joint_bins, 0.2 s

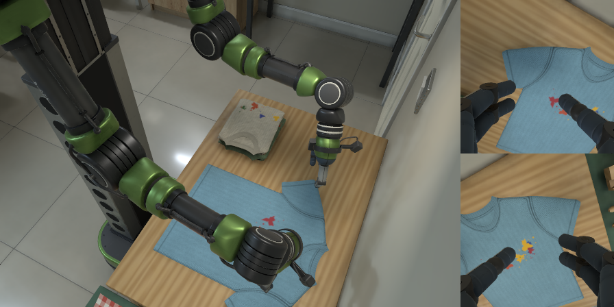R joints 8 15 80 39 -87 102, 579 -219 974, 0 0 -100, -33 -94 0, 50, tips 0 -34 146, 12 33 146, -12 33 146. L joints -10 14 81 34 -75 117, 575 76 974, 0 1 -100, 35 -94 -1, 50, tips 0 34 145, 12 -33 146, -12 -33 146. Torso joints 816. Base. Camera 621 -515 1805, -27 53 -81, 89 45 -1

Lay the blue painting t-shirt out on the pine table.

128 128 126 128 129 127 101 128 128 128 128 128 128 128 128 128 128 128 126 128 130 127 101 128 128 128 128 128 128 128 128 128 122 128 128 128
